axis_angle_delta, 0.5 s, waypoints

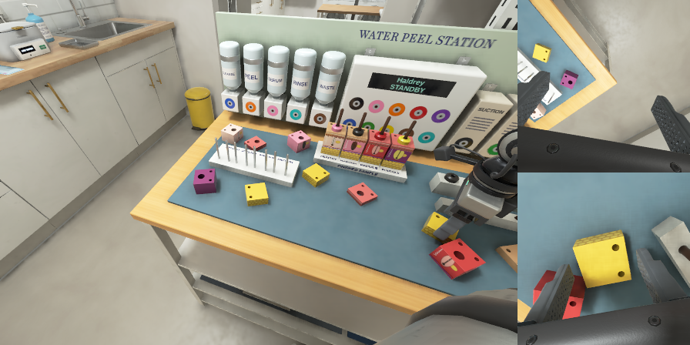R 214 -494 45, 0 0 -100, 41 -91 0, 68. L 335 68 440, 0 0 -100, 0 100 0, 110. Base. Head -20 45. Camera 116 -28 445, 67 -24 -71, -34 -94 0

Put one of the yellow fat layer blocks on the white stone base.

right position: 0.0 0.0 -2.0; rotation: 0.90 0.42 0.11 0.7; gripper: 4.6
left position: 0.0 0.0 0.0
base: 0.0 0.0 0.0
head: 0.0 -0.1
